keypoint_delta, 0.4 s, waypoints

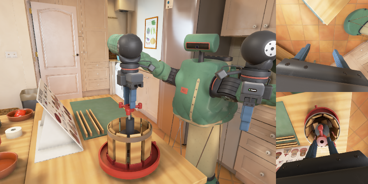R -27 223 605, 1 100 0, 54 0 -84, 33. L 321 215 459, 0 100 0, 53 0 85, 76. Base. Camera 476, 1 28 96, 100 -2 0

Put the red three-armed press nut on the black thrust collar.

R501503500514501473483501528 L500500500 B500500500
